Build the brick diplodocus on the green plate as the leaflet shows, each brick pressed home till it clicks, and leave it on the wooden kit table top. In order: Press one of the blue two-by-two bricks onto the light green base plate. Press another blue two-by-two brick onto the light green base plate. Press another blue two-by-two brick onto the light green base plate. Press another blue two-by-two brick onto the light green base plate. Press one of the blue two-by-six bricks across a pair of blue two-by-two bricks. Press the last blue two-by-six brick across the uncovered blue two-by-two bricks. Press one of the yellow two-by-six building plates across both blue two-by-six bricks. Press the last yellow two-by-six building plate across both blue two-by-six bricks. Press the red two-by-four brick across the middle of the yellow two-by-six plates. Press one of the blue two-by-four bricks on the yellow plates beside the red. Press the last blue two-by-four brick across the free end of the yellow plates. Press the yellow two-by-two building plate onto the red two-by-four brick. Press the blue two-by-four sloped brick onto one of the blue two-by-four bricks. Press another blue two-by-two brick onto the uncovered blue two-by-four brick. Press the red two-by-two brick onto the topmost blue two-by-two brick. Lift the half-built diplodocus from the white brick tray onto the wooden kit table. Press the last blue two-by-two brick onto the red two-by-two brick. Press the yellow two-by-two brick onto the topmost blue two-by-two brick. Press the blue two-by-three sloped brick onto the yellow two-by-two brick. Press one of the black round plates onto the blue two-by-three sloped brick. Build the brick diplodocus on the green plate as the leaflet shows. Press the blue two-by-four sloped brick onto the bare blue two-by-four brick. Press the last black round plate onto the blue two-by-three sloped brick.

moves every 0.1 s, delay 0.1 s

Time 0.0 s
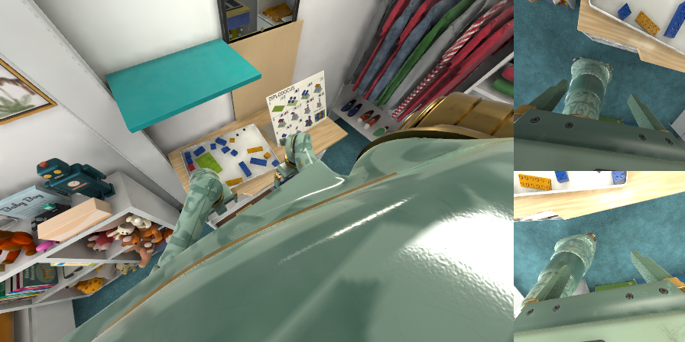C561 R532660330500600501581500559110e556611261 L468655293500600500581500559110e447608225 E464561

hold
L497501498
L492503496
L481508492
L470513487
L462517483
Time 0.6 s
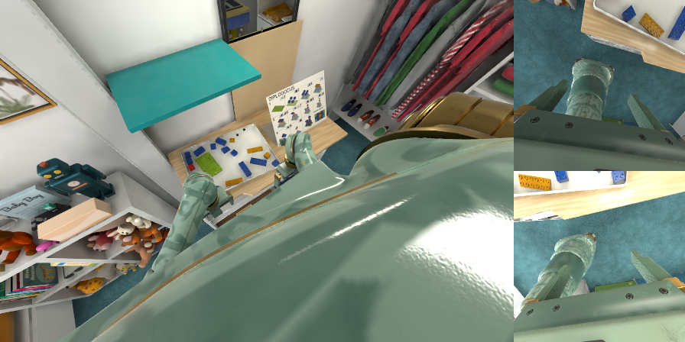C561 R532660330499600501581500559110e555611261 L463658291500600500581500559110e444608223 E464561

L460518481
L459518481
L459518482
L459518482e471495480
L459518481
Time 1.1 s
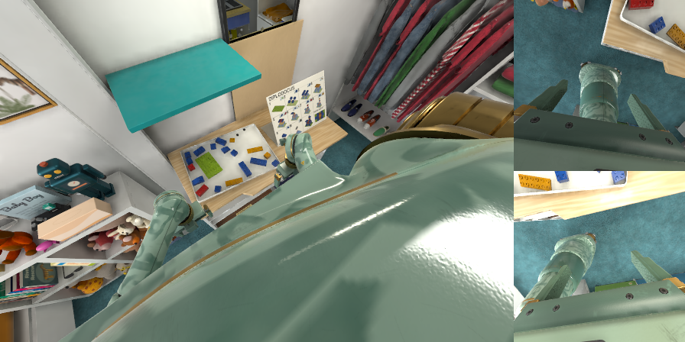C561 R532660330499600501581500559110e555611261 L440668280500600500581500559110e428608210 E464561

L458518481
L459518482
L460518482
L461517482
L468514485
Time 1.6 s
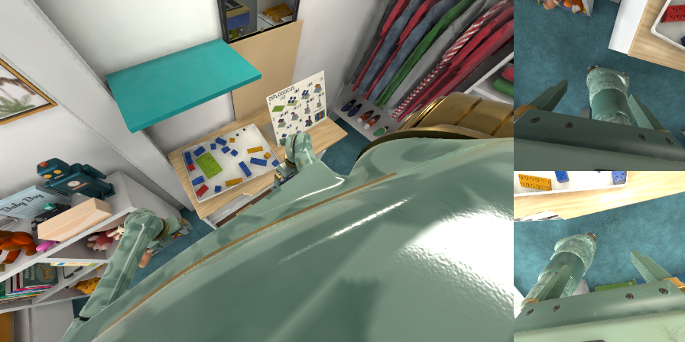C561 R532660330500600501581500559110e556611261 L419678270500600499581500559110e417604201 E464561

L478509490
L488504495
hold
L500500500
hold
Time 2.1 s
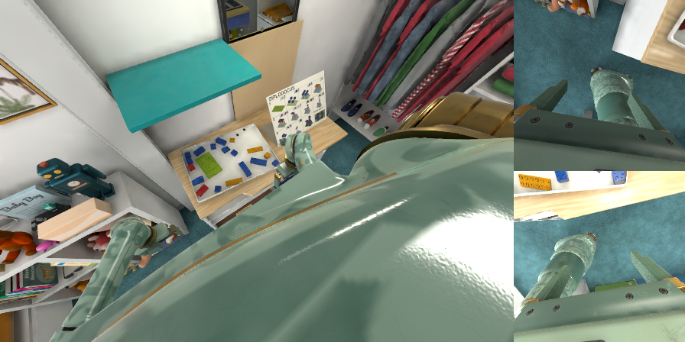C561 R532660330500600501581500559110e556611261 L412680268500600499581500559110e415603199 E464561

hold
B501498497
B504494488
B508488475
B511482463
B514477452
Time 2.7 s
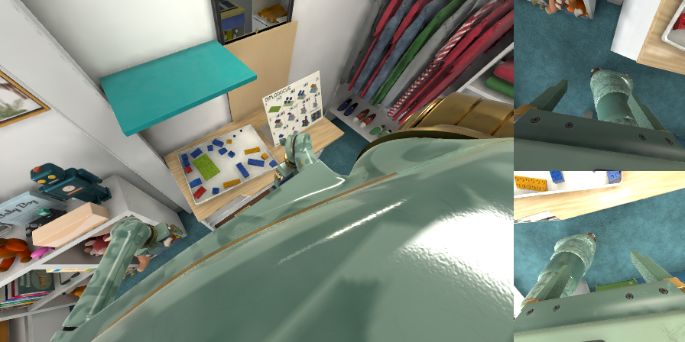C561 R532660331500600501581500559110e557611263 L413680268500600500581500559110e415603203 E464561

B517472441
B519467433
B521463427
B522461422
B522460420
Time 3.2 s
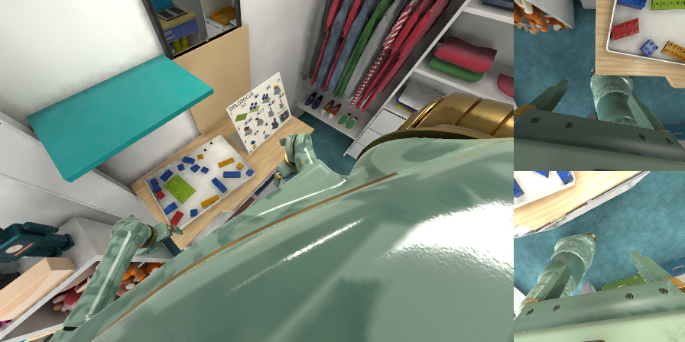C561 R532660330500600501581500559110e558611262 L413680268500600499581500559110e415603205 E464561

B522460419
B522461421
B521463425
B520466431
B518470439
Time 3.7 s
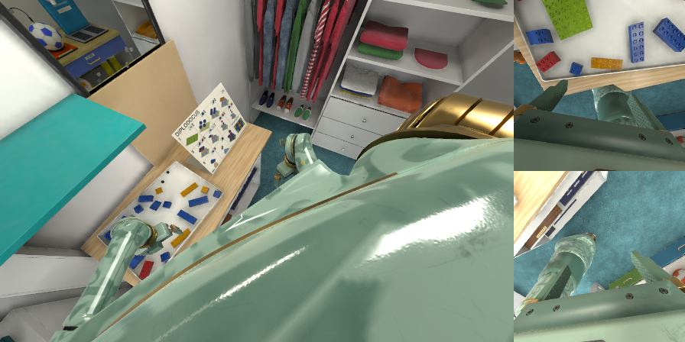C561 R532660330500600501581500559110e557611262 L413680268500600499581501559110e415603203 E464561

B515475448
B512480459
B508486471
L499500498501500500500 B505492484
L499500499
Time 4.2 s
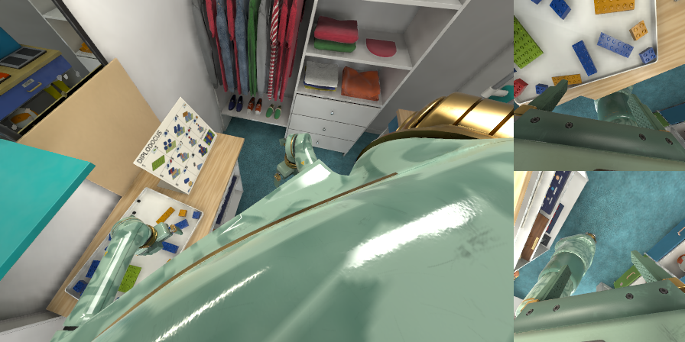C561 R532660330499600501581500559110e555611261 L412680267500600499581501559110e414603199 E464561

hold
hold
hold
hold
hold
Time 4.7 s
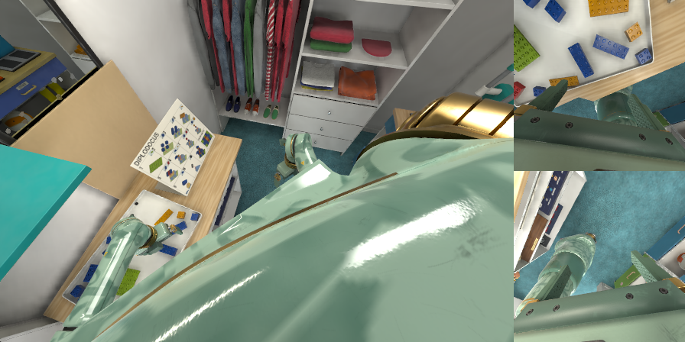C561 R532660330500600501581500559110e556611261 L412680268500600500581500559110e415603200 E464561

R500500500
R500502499
R500504499e500505500 Le499504498
R500507500e501508500 L500499500e498507498
R500508500e501510501 Le497509497
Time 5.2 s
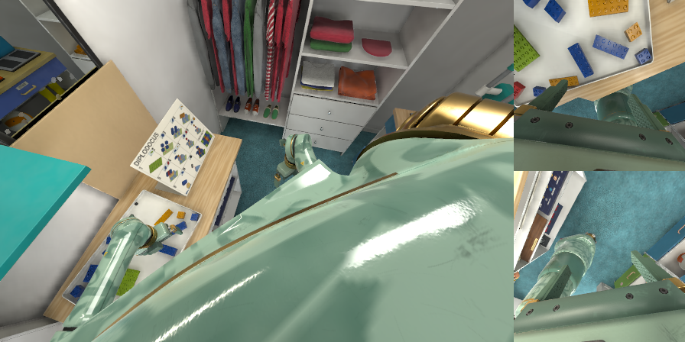C561 R532660330500600501581500559110e556611261 L413679268500600500581500559110e414604199 E464561

R500509500e500510500 Le497509497
R500511500e500512500 Le497511497
R500514500e500514500 Le497512497
R500515500e500516500 L500499500e496514497
R500516500e500517500 Le495515497
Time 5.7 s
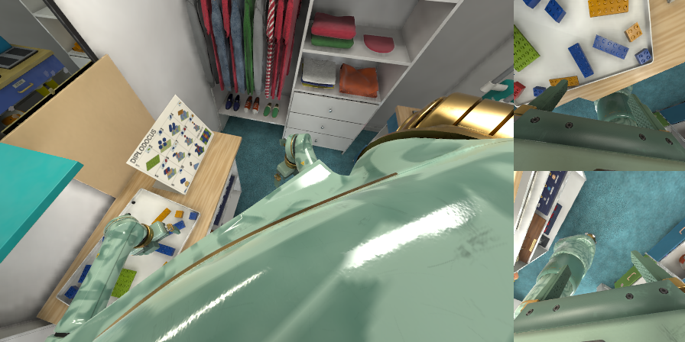C561 R532660330500600501581500559110e556611261 L413674268500600500581500559110e413602198 E464561

R500518500e501518500 Le495516498
R500519500e501519500 Le495517498
R500520499e500521500 Le495518498
R500521500e500522500 Le494519499
R501522500e500522500 L500499500e494519499
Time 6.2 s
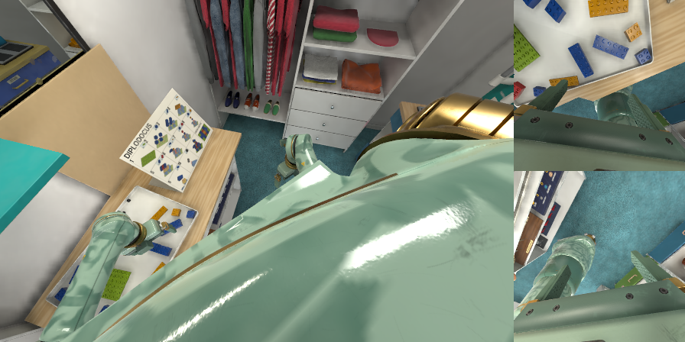C561 R533660329500600501581500559110e556612261 L413663267500600500581500559110e410602195 E464561

R501523500e499522500 Le494518500
R500523499e498521499 Le493518501
R500523499e498521499 Le493518501
R500523500e498521499 Le493518502
R500524500e498521500 Le492517502
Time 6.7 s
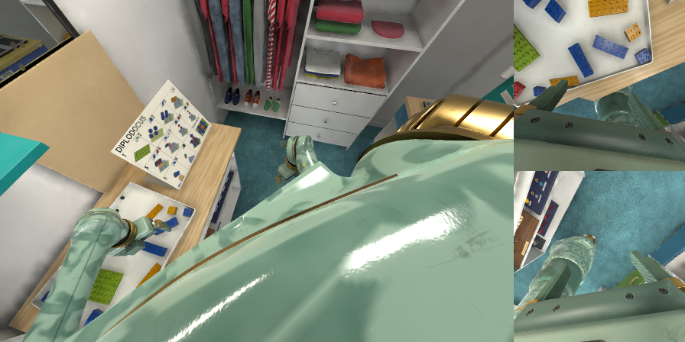C561 R534661329500600501581500559110e556612259 L414651266500600500581500559110e408600195 E464561

R500523500e499521500 Le491516503
R500522500e499521500 Le491516503
R500521500e499521500 Le490516504
R500520500e499521500 Le489515504
R500520500e500521500 Le487513505
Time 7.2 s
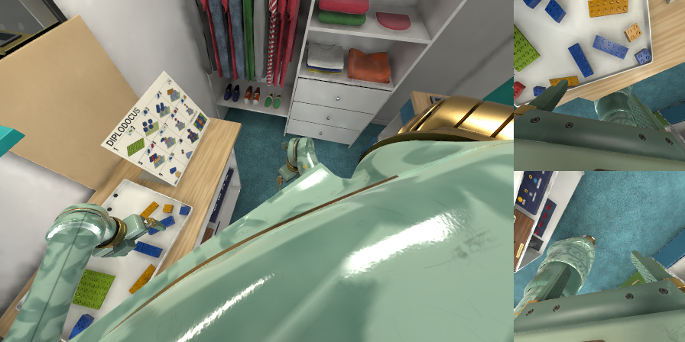C561 R534662327500600501581500559110e556610258 L414641265500600500581500559110e405597195 E464561

R501520500e501521500 L501500500e486512505
R501519500e501521501 Le485511505
R500517500e502521501 Le485511506
R500516500e502521501 Le484509506
R500515500e501517501 Le486507506
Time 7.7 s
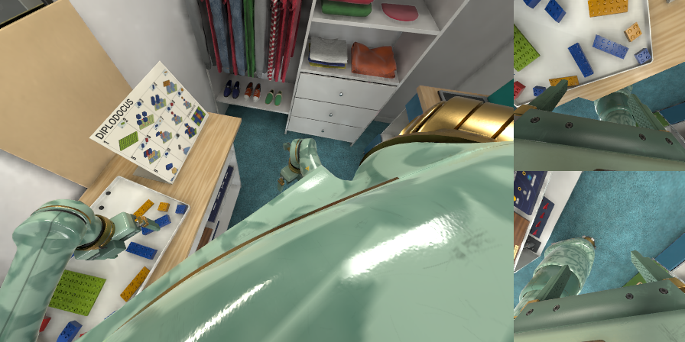C561 R536660326500600501581500559110e558611256 L416629263500600500581500559110e397592196 E464561

R500513500e500514500 L500500500e489505505
R500511500e500511500 Le491504504
R500509499e500509500 Le493503503
R500507500e499507500 L500501500
R500506500e499505500
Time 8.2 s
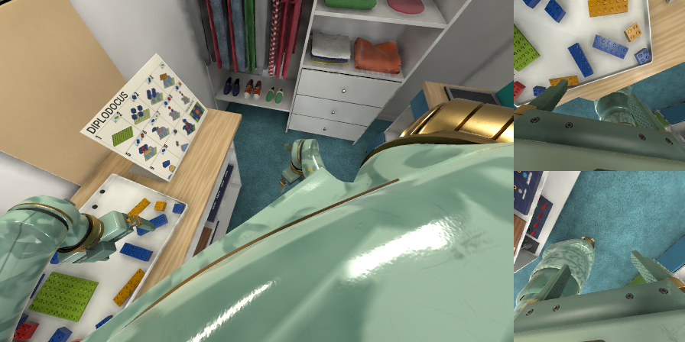C561 R537660324500600501581500559110e559610255 L417622262500600500580500559110e394587197 E464561

R500504500e499504500
hold
hold
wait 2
E506499
E525495
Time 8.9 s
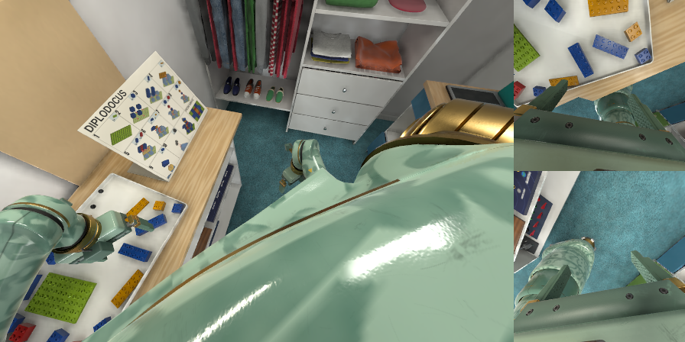C561 R537660324500600501581500559110e559610255 L417621262500600500580500559110e393586197 E464561

E555488
E589481
E619474
E640469
E650467
